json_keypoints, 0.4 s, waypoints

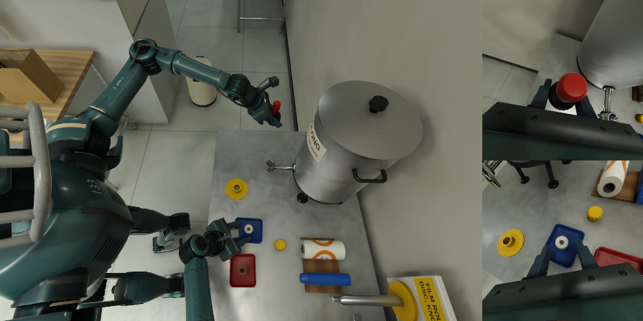R 454 -30 74, 65 27 -71, 38 -92 0, 48. L 629 316 210, 67 -6 -74, -8 -100 1, 43. Base. Camera 421 -180 839, 8 48 -87, 99 -14 1
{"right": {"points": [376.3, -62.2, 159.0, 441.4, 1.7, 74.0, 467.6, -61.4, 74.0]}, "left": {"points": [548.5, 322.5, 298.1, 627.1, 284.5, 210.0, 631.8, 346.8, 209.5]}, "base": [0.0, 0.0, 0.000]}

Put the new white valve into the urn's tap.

{"right": {"points": [399.2, -48.1, 132.0, 464.4, 15.8, 47.0, 490.6, -47.3, 47.0]}, "left": {"points": [548.3, 322.7, 298.7, 627.3, 289.4, 210.6, 631.3, 342.2, 210.2]}}
